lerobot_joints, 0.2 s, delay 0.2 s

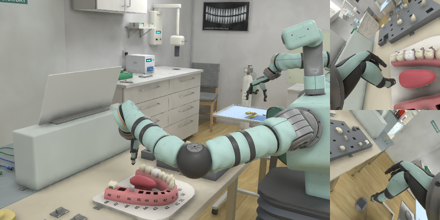R joints 76 136 -55 137 126 -59 39, 350 -368 246, -1 -1 -100, 99 11 -1, 48, tips 13 -2 104, 13 80 105, 5 37 62. L joints 56 67 -29 84 125 -91 -13, 559 313 117, 0 2 -100, -48 88 2, 26, tips 13 -13 104, 13 -66 105, 5 -36 62. Torso joints 218. Base. Camera -104 1231 556, 50 -84 -23, -86 -52 2
{"right_j1.pos": 75.9, "right_j2.pos": 135.7, "right_j3.pos": -55.1, "right_j4.pos": 136.9, "right_j5.pos": 125.5, "right_j6.pos": -59.5, "right_j7.pos": 39.1, "right_grip.pos": 60, "right_thumb_x.pos": 12.9, "right_thumb_y.pos": -2.3, "right_thumb_z.pos": 104.1, "right_index_x.pos": 12.9, "right_index_y.pos": 80.4, "right_index_z.pos": 105.3, "right_middle_x.pos": 5.2, "right_middle_y.pos": 36.5, "right_middle_z.pos": 62.1, "left_j1.pos": 55.8, "left_j2.pos": 66.9, "left_j3.pos": -28.9, "left_j4.pos": 83.5, "left_j5.pos": 125.3, "left_j6.pos": -90.5, "left_j7.pos": -13.0, "left_grip.pos": 32, "left_thumb_x.pos": 12.8, "left_thumb_y.pos": -12.9, "left_thumb_z.pos": 104.2, "left_index_x.pos": 12.9, "left_index_y.pos": -66.2, "left_index_z.pos": 104.9, "left_middle_x.pos": 5.3, "left_middle_y.pos": -36.5, "left_middle_z.pos": 61.9, "t1.pos": 217.6, "forward.pos": 0.0, "left.pos": 0.0, "turn_left.pos": 0.0}

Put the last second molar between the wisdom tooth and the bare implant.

{"right_j1.pos": 75.9, "right_j2.pos": 135.7, "right_j3.pos": -55.1, "right_j4.pos": 136.9, "right_j5.pos": 125.5, "right_j6.pos": -59.4, "right_j7.pos": 39.0, "right_grip.pos": 60, "right_thumb_x.pos": 12.9, "right_thumb_y.pos": -2.2, "right_thumb_z.pos": 104.2, "right_index_x.pos": 13.0, "right_index_y.pos": 80.5, "right_index_z.pos": 105.3, "right_middle_x.pos": 4.8, "right_middle_y.pos": 36.7, "right_middle_z.pos": 61.6, "left_j1.pos": 58.9, "left_j2.pos": 65.7, "left_j3.pos": -36.5, "left_j4.pos": 102.8, "left_j5.pos": 103.3, "left_j6.pos": -78.6, "left_j7.pos": 22.3, "left_grip.pos": 32, "left_thumb_x.pos": 12.9, "left_thumb_y.pos": -13.1, "left_thumb_z.pos": 104.2, "left_index_x.pos": 12.9, "left_index_y.pos": -65.4, "left_index_z.pos": 104.9, "left_middle_x.pos": 5.3, "left_middle_y.pos": -36.2, "left_middle_z.pos": 61.4, "t1.pos": 217.6, "forward.pos": 0.0, "left.pos": -0.1, "turn_left.pos": 0.0}
